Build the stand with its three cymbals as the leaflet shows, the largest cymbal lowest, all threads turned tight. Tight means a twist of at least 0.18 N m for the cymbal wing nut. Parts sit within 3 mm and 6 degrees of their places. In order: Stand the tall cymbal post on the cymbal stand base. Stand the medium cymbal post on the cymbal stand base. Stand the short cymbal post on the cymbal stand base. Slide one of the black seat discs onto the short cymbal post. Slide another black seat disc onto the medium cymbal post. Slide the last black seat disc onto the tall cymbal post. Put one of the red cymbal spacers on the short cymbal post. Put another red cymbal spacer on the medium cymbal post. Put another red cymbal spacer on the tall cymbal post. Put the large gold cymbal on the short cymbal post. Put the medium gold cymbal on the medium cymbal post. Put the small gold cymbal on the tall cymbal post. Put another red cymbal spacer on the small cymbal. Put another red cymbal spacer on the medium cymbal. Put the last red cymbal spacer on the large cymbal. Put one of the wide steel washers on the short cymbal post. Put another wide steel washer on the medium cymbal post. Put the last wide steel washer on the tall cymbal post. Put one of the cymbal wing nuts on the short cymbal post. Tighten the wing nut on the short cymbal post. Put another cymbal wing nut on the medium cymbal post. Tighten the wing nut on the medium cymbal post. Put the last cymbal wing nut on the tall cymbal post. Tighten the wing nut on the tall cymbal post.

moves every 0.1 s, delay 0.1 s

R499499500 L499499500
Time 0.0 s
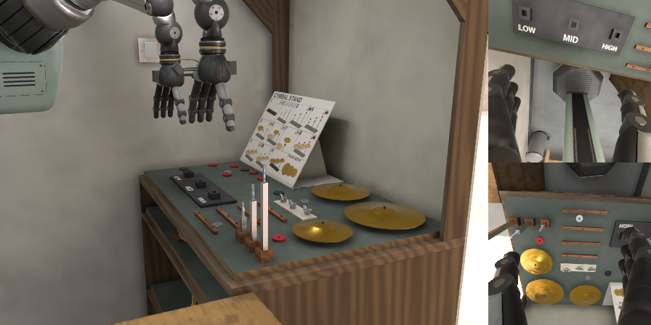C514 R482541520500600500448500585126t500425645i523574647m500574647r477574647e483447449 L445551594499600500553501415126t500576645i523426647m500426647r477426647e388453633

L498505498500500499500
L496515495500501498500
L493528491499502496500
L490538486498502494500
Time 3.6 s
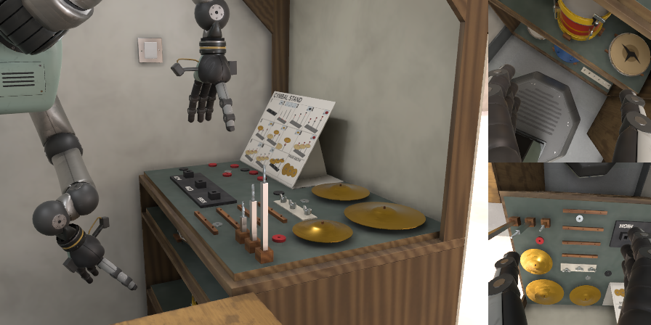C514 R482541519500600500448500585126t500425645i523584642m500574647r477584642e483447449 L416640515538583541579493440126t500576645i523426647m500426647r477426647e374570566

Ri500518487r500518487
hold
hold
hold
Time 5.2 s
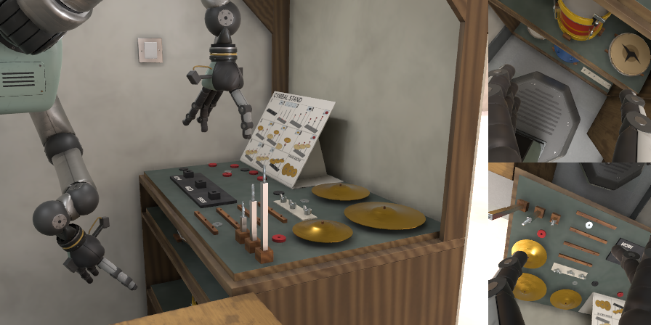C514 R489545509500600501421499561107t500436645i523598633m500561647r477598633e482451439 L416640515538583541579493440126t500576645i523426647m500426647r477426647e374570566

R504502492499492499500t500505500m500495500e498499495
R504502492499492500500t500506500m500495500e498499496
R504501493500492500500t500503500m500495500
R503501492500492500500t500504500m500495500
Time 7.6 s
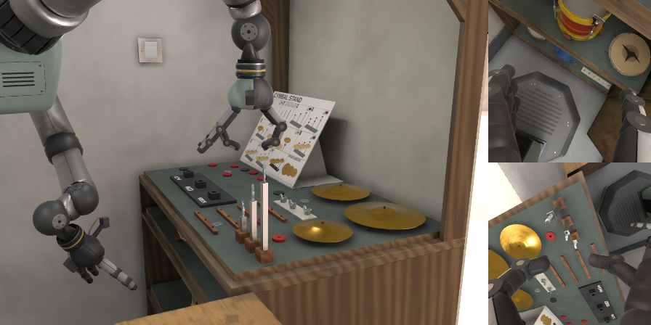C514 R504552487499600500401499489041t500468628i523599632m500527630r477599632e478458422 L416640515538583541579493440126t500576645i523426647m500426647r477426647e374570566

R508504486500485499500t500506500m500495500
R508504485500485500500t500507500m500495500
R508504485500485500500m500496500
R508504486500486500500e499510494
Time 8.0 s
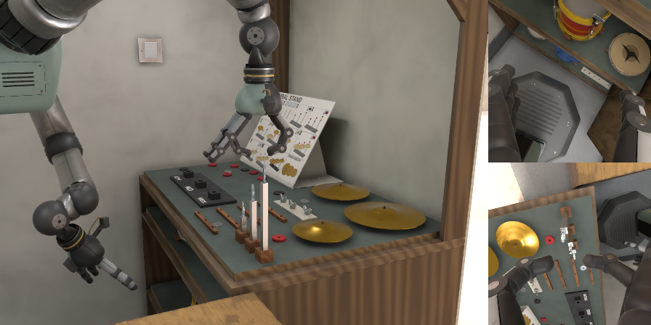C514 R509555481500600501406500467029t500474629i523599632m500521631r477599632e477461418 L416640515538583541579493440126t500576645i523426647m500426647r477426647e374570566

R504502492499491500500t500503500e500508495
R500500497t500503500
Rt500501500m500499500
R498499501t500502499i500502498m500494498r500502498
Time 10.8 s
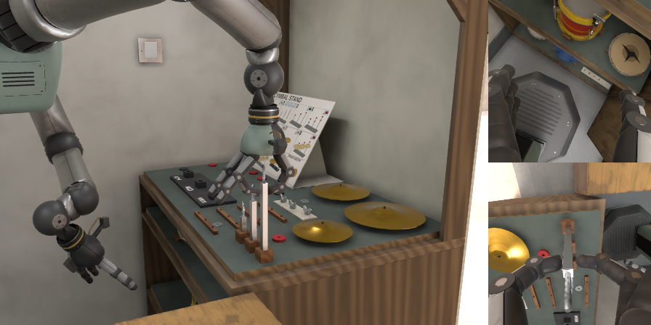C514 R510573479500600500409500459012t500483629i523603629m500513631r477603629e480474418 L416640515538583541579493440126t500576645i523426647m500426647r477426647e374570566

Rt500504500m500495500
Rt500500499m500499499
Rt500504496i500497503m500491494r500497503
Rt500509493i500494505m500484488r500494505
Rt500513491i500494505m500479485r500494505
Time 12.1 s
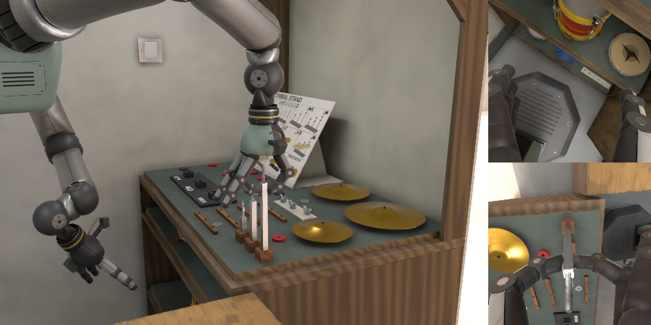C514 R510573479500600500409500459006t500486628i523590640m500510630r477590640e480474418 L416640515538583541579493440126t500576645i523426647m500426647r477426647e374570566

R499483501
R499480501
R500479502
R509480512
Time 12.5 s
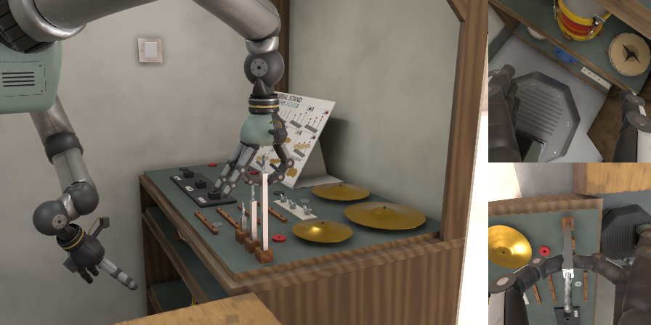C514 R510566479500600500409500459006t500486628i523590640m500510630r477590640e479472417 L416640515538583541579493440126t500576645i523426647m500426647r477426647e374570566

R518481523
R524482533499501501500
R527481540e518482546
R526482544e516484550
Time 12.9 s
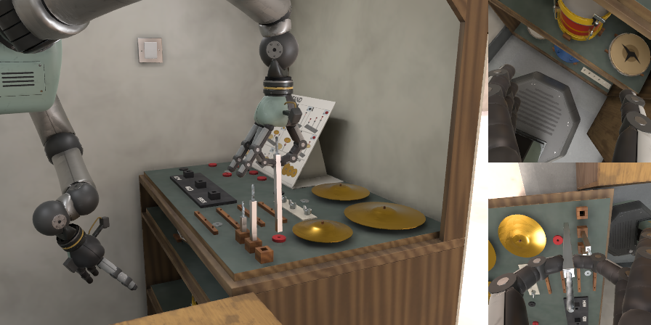C514 R520559492499600499408499460006t500486628i523590640m500510630r477590640e485465432 L416640516538583541579493440126t500576645i523426647m500426647r477426647e374570566

R523483546500501500500e514488551
R513488548e512494551
R503493551500501500500e509497549
R490497551e506499544
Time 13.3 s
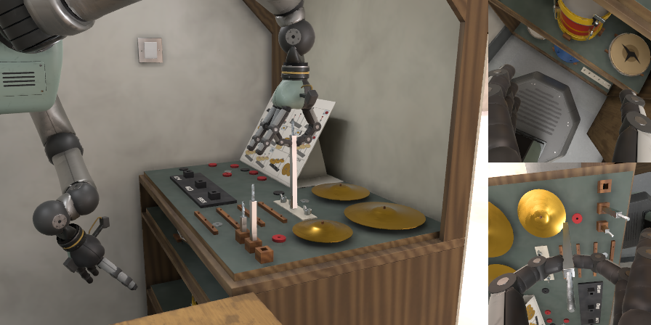C514 R526554513498600499408497461006t500486628i523589640m500510631r477590640e490462454 L416640516538583541579493440126t500576645i523426647m500426647r477426647e374570566

R480497549500500500500e503499539
R473498547500501500500e501500535
R470498543500501501500e499498533
R471498537e497494530
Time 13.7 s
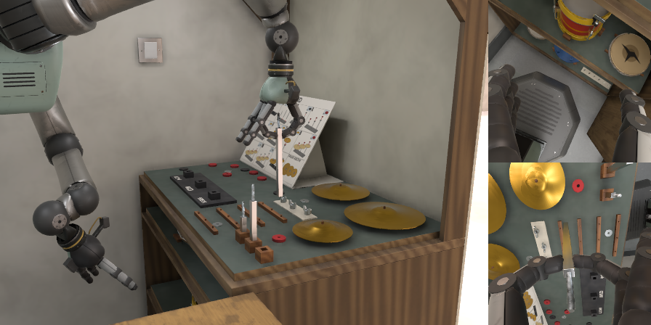C514 R516554533497600498408496462006t500486628i523589640m500510631r477590640e491461469 L416640516538583541579493440126t500576645i523426647m500426647r477426647e373570566

R477498528e496493524
R486499517e497496514
hold
R498498500
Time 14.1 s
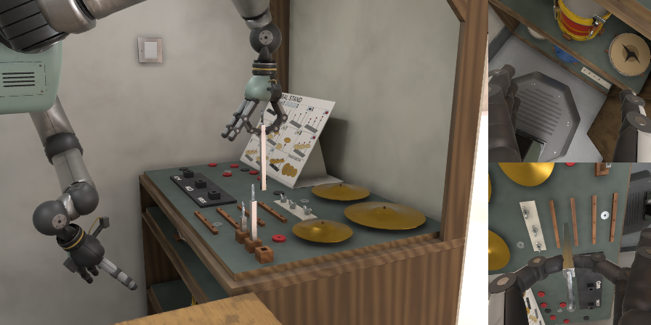C514 R510554541497600498408496462006t500486628i523589640m500510631r477590640e489459475 L416640516538583541579493440126t500576645i523426647m500426647r477426647e373570566

hold
hold
hold
B498503501
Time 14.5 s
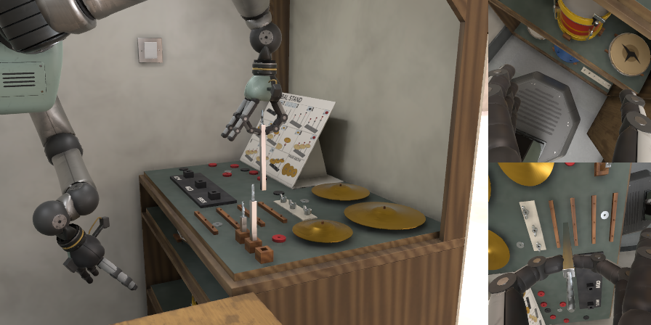C514 R510554541497600498408496462006t500486628i523589640m500510631r477590640e489459475 L416640515538583541579493440126t500576645i523426647m500426647r477426647e373570566

B490512503
B480525505
B472535508
B468541510
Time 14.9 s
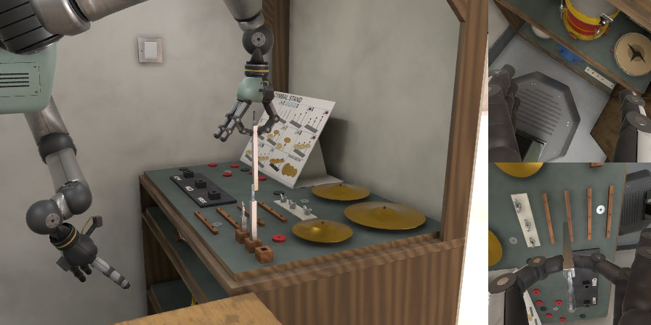C514 R499554547496600499408496461006t500486628i523589640m500510631r477590640e478459481 L405640520537583542580494441126t500576645i523426647m500426647r477426647e361570571

B467542510
B470538508
L503500498500500501500 B477529506
L503500498 B488515504
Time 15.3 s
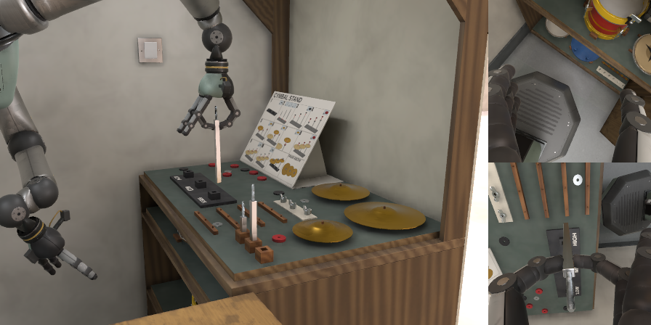C514 R476553558497600498409496458006t500486628i523589640m500510631r477590640e460459491 L384640529537583542582493443126t500576645i523426647m500426647r477426647e340570577

hold
hold
hold
hold
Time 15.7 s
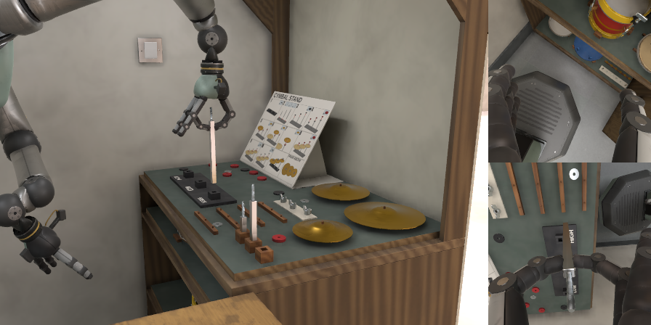C514 R478555558496600498409496458006t500486628i523589640m500510631r477590640e459459492 L385640529536583543582494443126t500576645i523426647m500426647r477426647e339570577

R494495501500500500500
hold
hold
hold
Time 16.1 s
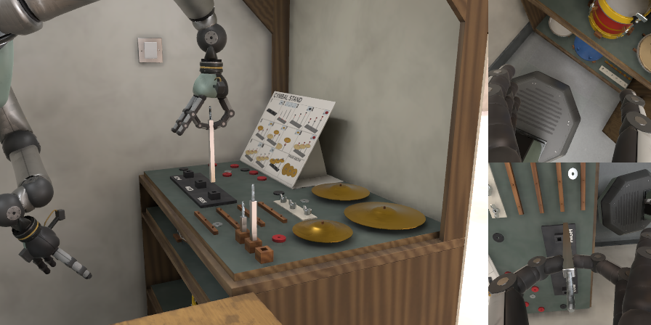C514 R476553558496600498409496458006t500486628i523589640m500510631r477590640e459459492 L384640529536583543582494443126t500576645i523426647m500426647r477426647e339570577

hold
R498499500
R497500507
R497504520
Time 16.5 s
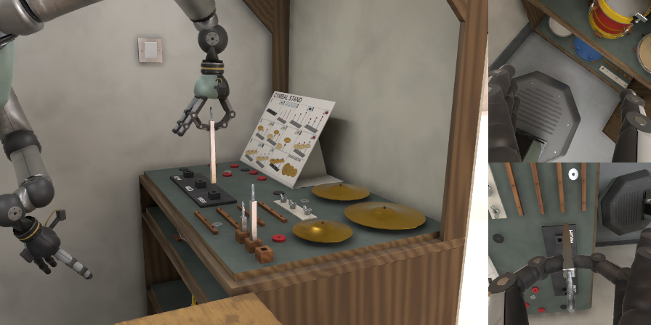C514 R476554559496600498409496458006t500486628i523589640m500510631r477590640e459459493 L384640529536583543582494443126t500576645i523426647m500426647r477426647e339570577

R497508532500501500500
R497511540
R496511539i500499500m500479484r500499500
R496508532500500500500
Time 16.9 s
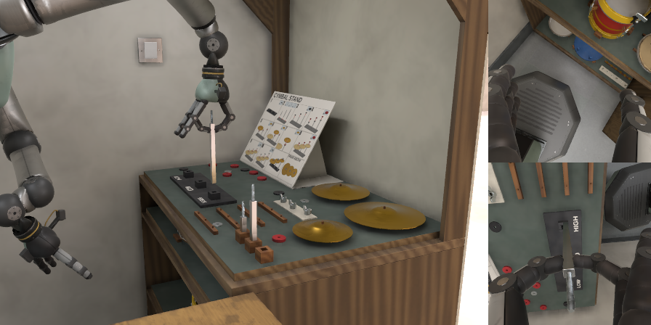C514 R475559575495600498409495459006t500486628i523589640m500510630r477589640e456464509 L384640529536583542582494443126t500576645i523426647m500426647r477426647e339570577

R497504519500501500500
R498501507i500496502r500496502
R499498501i500494503r500494503
Ri500494503r500494503
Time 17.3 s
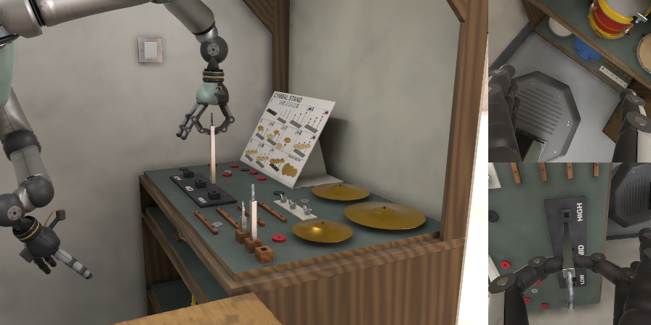C514 R475560580495600498409494460006t500486628i523585642m500510630r477585642e454466514 L384640529536583543582494443126t500576645i523426647m500426647r477426647e339570577

Ri500495503r500495503
R499500497i500495502r500495502
R500502490
R501504486500499500500
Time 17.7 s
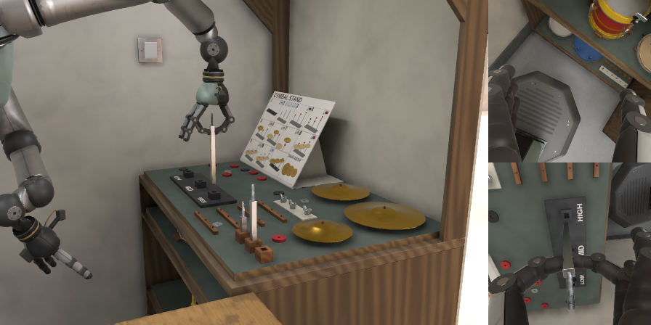C514 R475561578495600498409495460006t500486628i523578645m500510630r477578645e455466512 L384640529536583542582494443126t500576645i523426647m500426647r477426647e339570577

R501505487
R500506492
R499503497
R498501501
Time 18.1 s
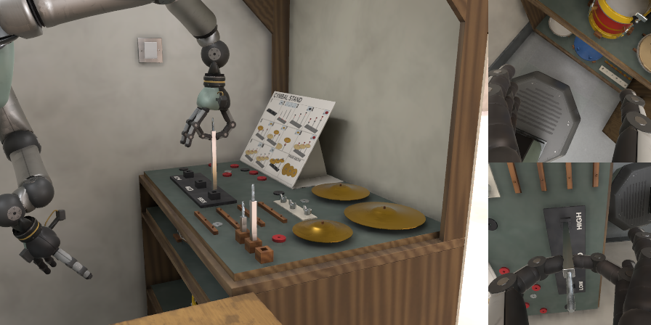C514 R476564574495600498409495459006t500486628i523578645m500510630r477578645e456467509 L384640529536583543582494443126t500576645i523426647m500426647r477426647e339570577

hold
hold
R498499500
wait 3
R498500500
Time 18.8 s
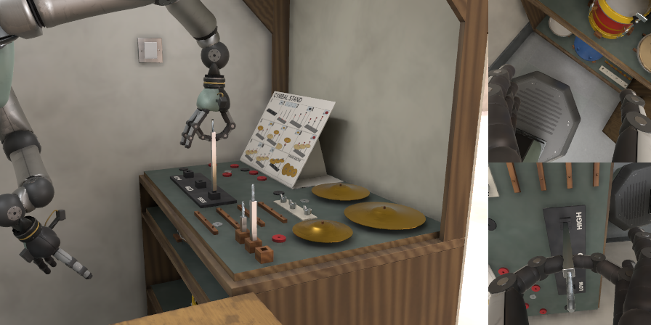C514 R476564575495600498409495459006t500486628i523578645m500510630r477578645e456467509 L384640529536583543582494443126t500576645i523426647m500426647r477426647e339570577

R498502500
R498503501
R499502501
R499501501
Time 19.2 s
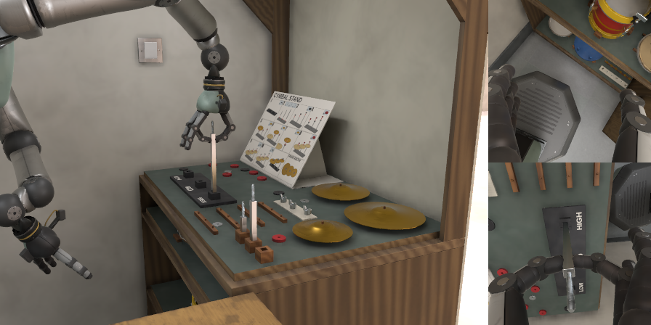C514 R476566575495600498409494459006t500486628i523578645m500510630r477578645e456468510 L384640529536583543582494443126t500576645i523426647m500426647r477426647e339570577

R498500501
R498501500
R498502500
R499503499
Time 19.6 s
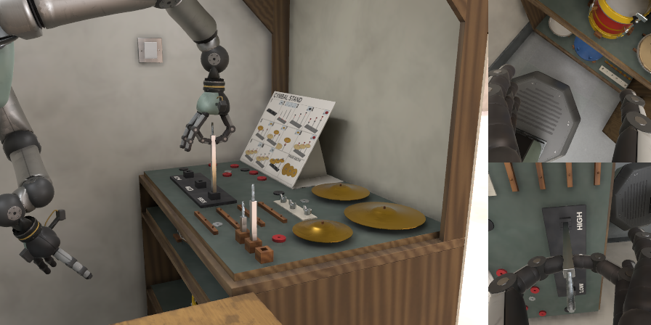C514 R476567575495600498409494459006t500486628i523578645m500510630r477578645e456469510 L384640529536583543582494443126t500576645i523426647m500426647r477426647e339570577

R499503500
R499502500
hold
hold
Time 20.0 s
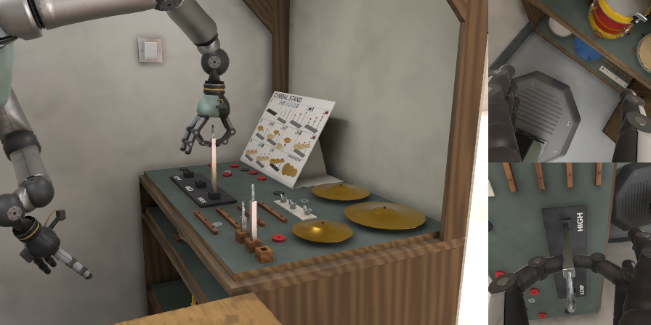C514 R476569575495600498409494459006t500486628i523578645m500510630r477578645e456470510 L384640529536583543582494443126t500576645i523426647m500426647r477426647e339570577

hold
R498504500
R498509499t500509495m500483488
R499507499t500503499m500494497
Rt500499500m500500501
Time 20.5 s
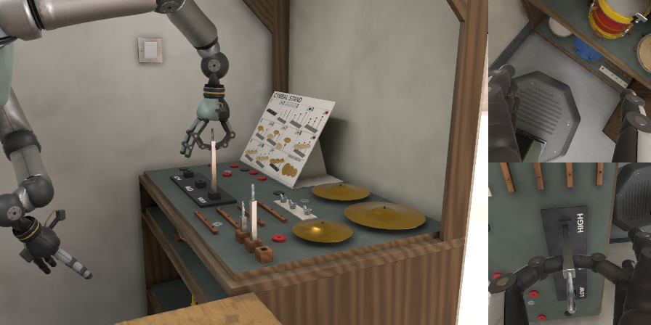C514 R476571575495600498409495459006t500485628i523578645m500510630r477578645e457471510 L384640529536583543582494443126t500576645i523426647m500426647r477426647e339570577

R498502500
Rt500499500m500501500
Rt500499500
Rt500497500m500503499
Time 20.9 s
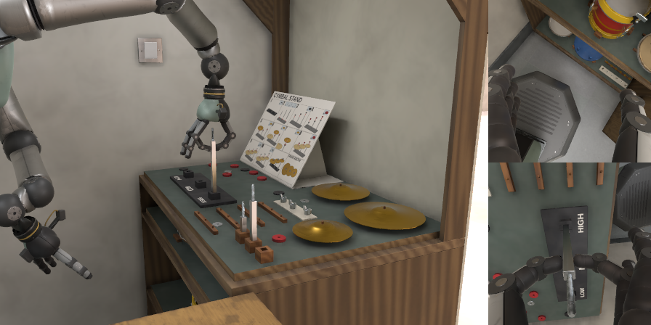C514 R476571575495600498409495459010t500484628i523578645m500512631r477578645e457472511 L384640529536583543582494443126t500576645i523426647m500426647r477426647e339570577

Rt500494500i500508496m500507499r500508496
Ri500514493r500514493
Rt500498500i500514492m500504500r500514492
Rt500501500i500513491r500513491
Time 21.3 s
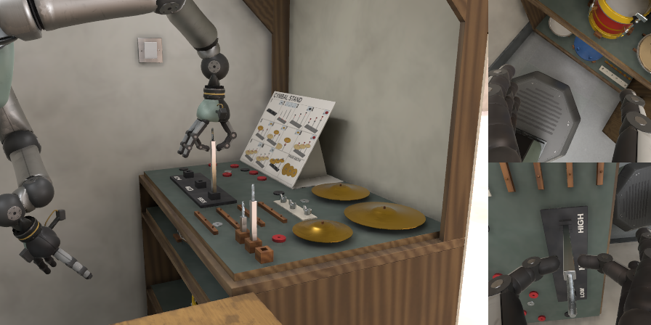C514 R476571575495600498409495459021t500479628i523590639m500518630r477590639e457472511 L384640529536583543582494443126t500576645i523426647m500426647r477426647e339570577

Ri500512491r500512491
hold
Rt500501501i500505496r500505496
Ri500502498r500502498
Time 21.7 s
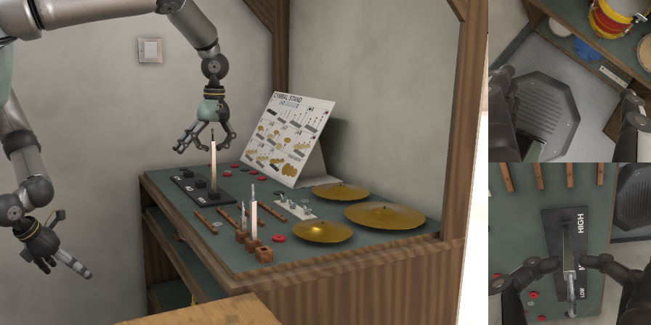C514 R476571575495600498409495459019t500481629i523601630m500518630r477601630e457472511 L384640529536583543582494443126t500576645i523426647m500426647r477426647e339570577

R499496500
R499483500i500501499r500501499
R499468500
R499458500e494474499
R499457497
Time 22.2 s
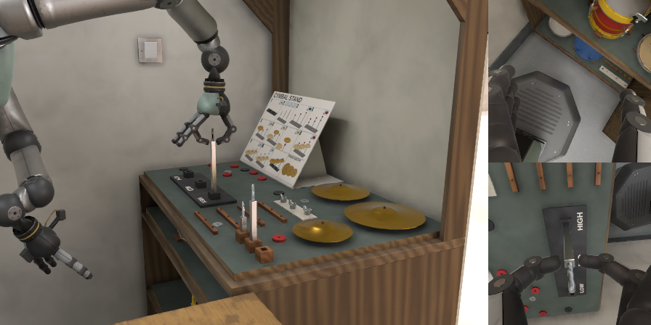C514 R476562575495600498409495459019t500481629i523602629m500518630r477602629e456465509 L384640529536583543582494443126t500576645i523426647m500426647r477426647e339570577

R503471482
R510488465500500499500t500499500
R514502453
R515508449
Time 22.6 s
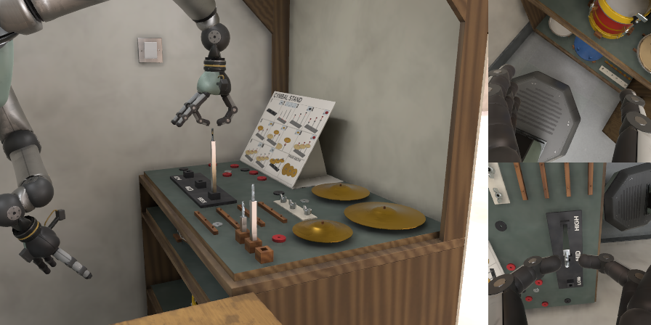C514 R479553565496600498409496459019t500481629i523602629m500518630r477602629e458459496 L384640529536583542582494443126t500576645i523426647m500426647r477426647e339570577

R515511448500500499500
R514511448t500499500m500501501
R513510449500500499500
R514510449m500501500e500504460
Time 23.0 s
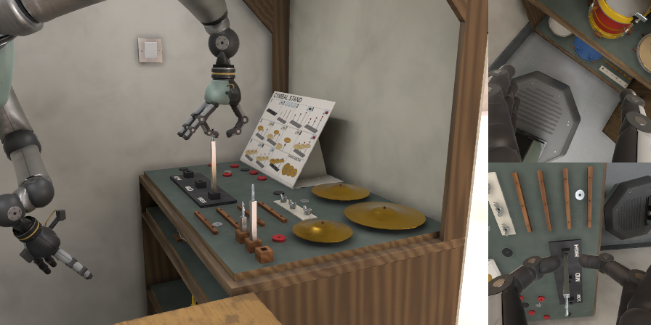C514 R487558543497600499409497459020t500480629i523602629m500518631r477602629e461462476 L384640529536583543582494443126t500576645i523426647m500426647r477426647e339570577

R514510449500500499500e498504463
R515510449e496505462
R514510449e495506464
R514510449500500499500t500499500m500501500e495512464
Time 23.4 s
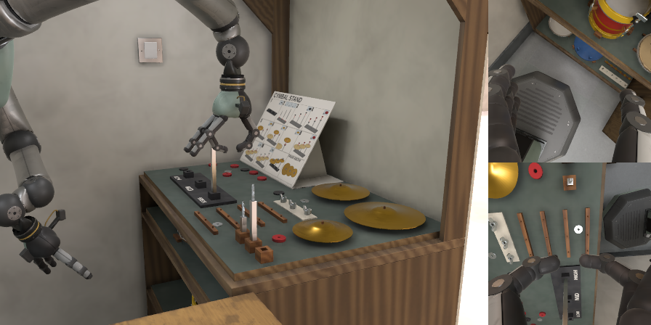C514 R494563520498600499409498459021t500480629i523602629m500519631r477602629e460464459 L384640529536583543582494443126t500576645i523426647m500426647r477426647e339570578

R514510449
R514511450500501499500e493516468
R513508456e493517472
R509506465500500499500
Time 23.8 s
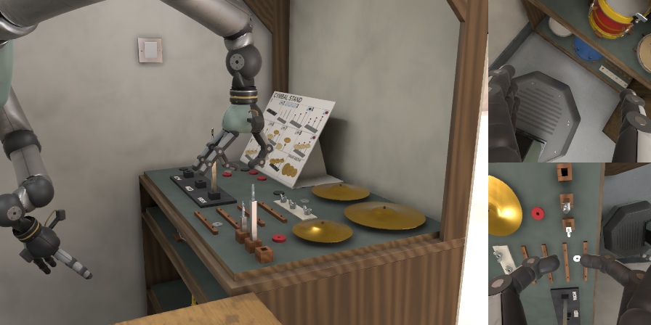C514 R501568499499600500409499460023t500479629i523602629m500520631r477602629e457470444 L384640529536583543582494443126t500576645i523426647m500426647r477426647e339570578

R505503480
R500500494
hold
hold
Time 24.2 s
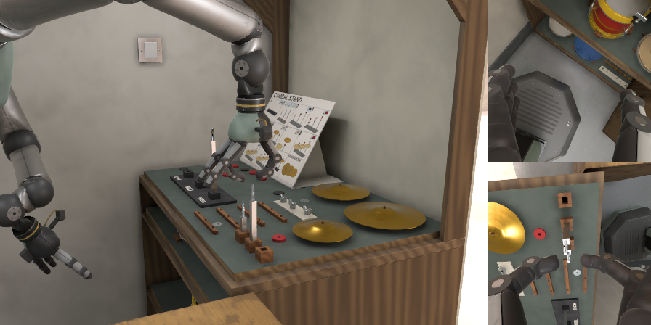C514 R503569492500600500409500459023t500479629i523602629m500520631r477602629e455472441 L384640529536583543582494443126t500576645i523426647m500426647r477426647e339570578

hold
R499499500
R500505500
R503515501
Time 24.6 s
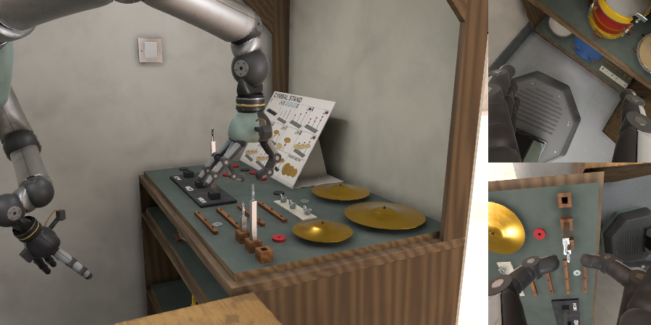C514 R504570492500600500409500459023t500479629i523602629m500520631r477602629e456472441 L384640529536583543582494443126t500576645i523426647m500426647r477426647e339570578

R503524501e506515508
R501528500e505518505
R499529499e504517504
R498526499e503517503
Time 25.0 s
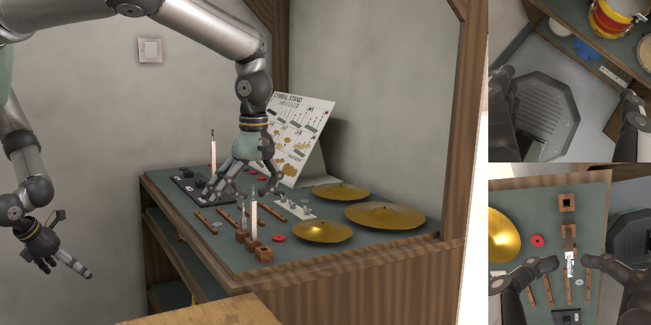C514 R505582492500600500409500459023t500479629i523602629m500520631r477602629e458479444 L384640529536583543582494443126t500576645i523426647m500426647r477426647e339570578

R498518500e502515501
R499507501
hold
R498499500
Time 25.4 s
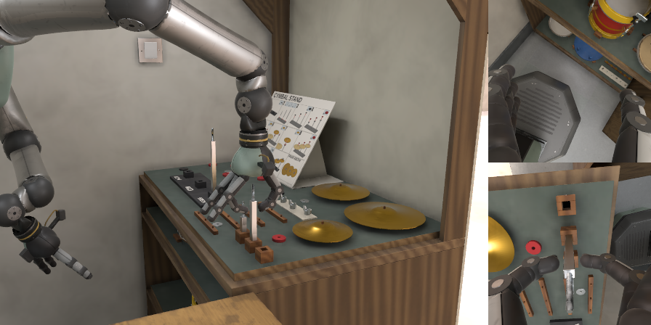C514 R505587492500600500409500459023t500479629i523602629m500520631r477602629e458482444 L384640529536583543582494443126t500576645i523426647m500426647r477426647e339570578

Rt500504500m500496500
Rt500505500m500495500
Rt500505500m500495500
Rt500504500m500495500
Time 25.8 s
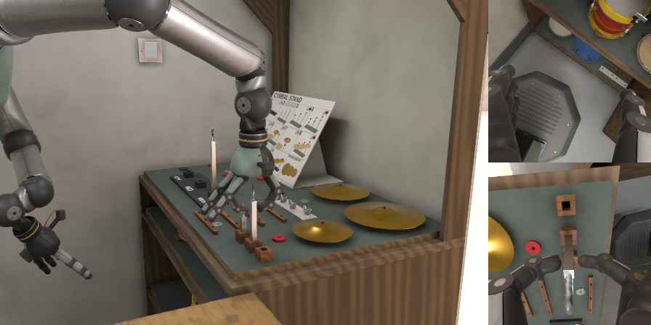C514 R505587492500600500409500459015t500483629i523602629m500516631r477602629e458482444 L384640529536583543582494443126t500576645i523426647m500426647r477426647e339570578

Rt500503500m500495500
Rt500503500m500495500
Rt500501500m500495500
Rt500504497i500498502m500493496r500498502
Rt500509493i500494505m500485489r500494505
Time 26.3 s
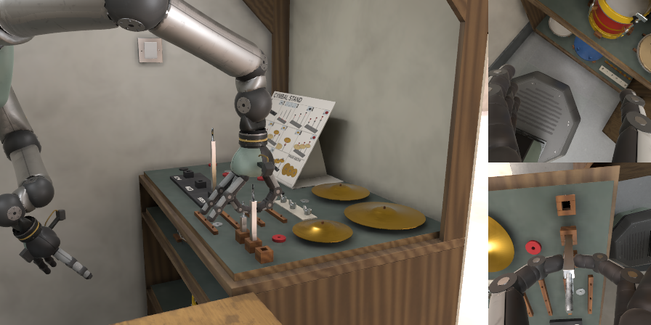C514 R505587492500600500409500459009t500485630i523602629m500511631r477602629e458482444 L384640529536583543582494443126t500576645i523426647m500426647r477426647e339570578

Rt500513490m500480484
Rt500512492i500494505m500481486r500494505
Rt500513492i500494505m500479486r500494505
Ri500493505r500493505
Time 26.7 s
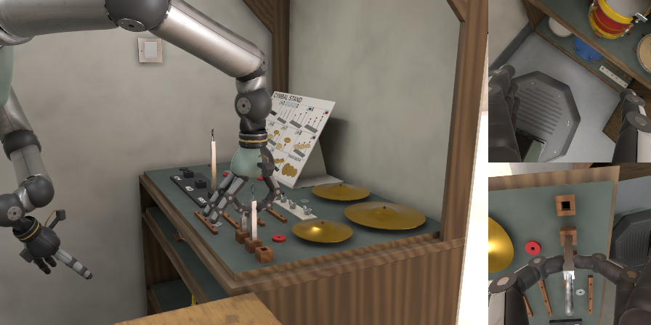C514 R505587492500600500409500459006t500486628i523596635m500510630r477596635e458482444 L384640529536583543582494443126t500576645i523426647m500426647r477426647e339570578

Ri500493505r500493505
Ri500493504r500493504
Ri500494504r500494504
hold
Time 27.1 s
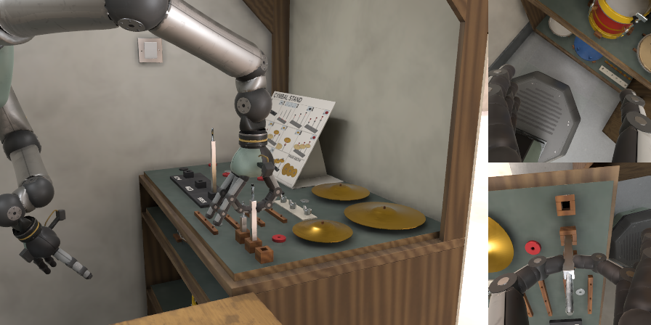C514 R505587492500600500409500459006t500486628i523587641m500510630r477587641e458482444 L384640529536583543582494443126t500576645i523426647m500426647r477426647e339570578

R499497501i500495502r500495502
Ri500498501r500498501
Ri500498501r500498501
Ri500497501r500497501
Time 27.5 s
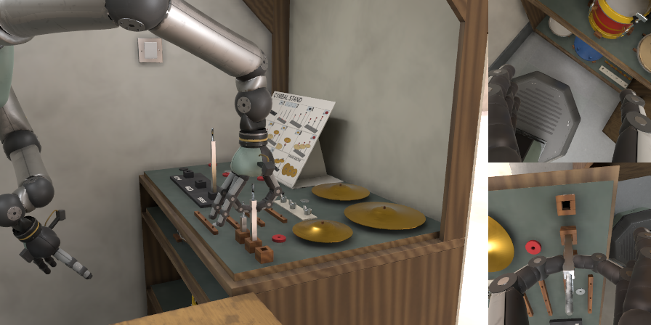C514 R505587492500600500409500459006t500486628i523581644m500510630r477581644e458482444 L384640529536583543582494443126t500576645i523426647m500426647r477426647e339570578

hold
R499497500
R499491500i500498501r500498501
R499484501
R498481501
R496480501
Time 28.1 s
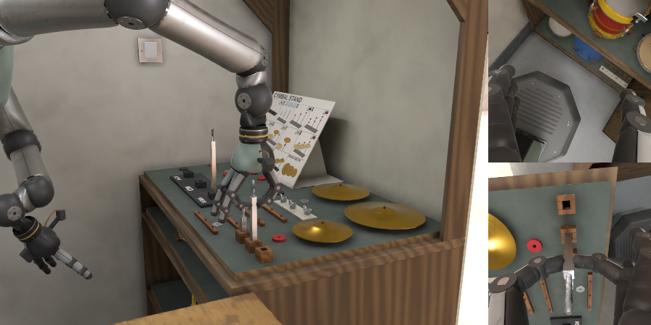C514 R505583492500600500409500459006t500486628i523578645m500510630r477578645e457481443 L384640529536583543582494443126t500576645i523426647m500426647r477426647e339570578

R484482503
R469485506
R457487510
R451487514
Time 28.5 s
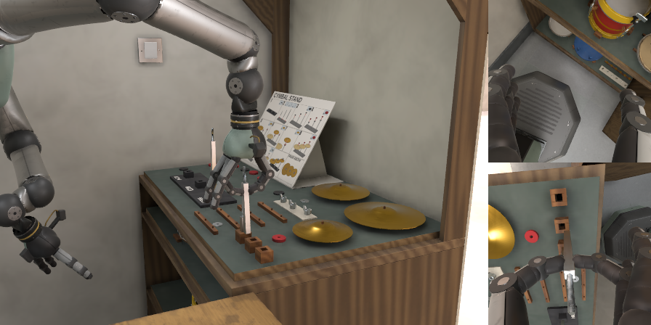C514 R496576493500600500409500459006t500486628i523578645m500510630r477578645e454479437 L384640529536583543582494443126t500576645i523426647m500426647r477426647e339570578

R450489519499500501500
R452490524e502494504
R456491529e506492513
R457491533500500501500e509494520
